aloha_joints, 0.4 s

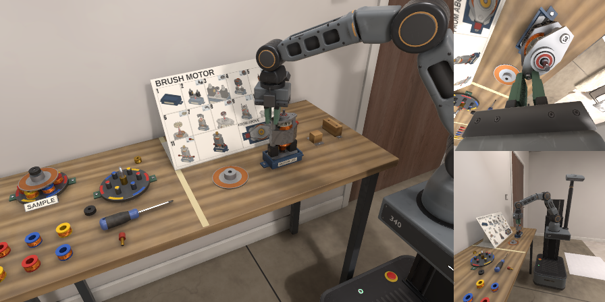R joints 55 27 86 0 68 -103, 346 -403 173, -1 1 -100, -75 66 2, 13. Torso joints 433. Base. Camera 777 345 634, -29 -78 -56, -92 39 -6
[0.952, 0.469, 1.506, -0.002, 1.184, -1.802, 0.14, 0.433, 0.000, 0.000, 0.000]

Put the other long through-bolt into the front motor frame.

[0.950, 0.466, 1.510, -0.003, 1.181, -1.850, 0.00, 0.433, 0.000, 0.000, 0.000]
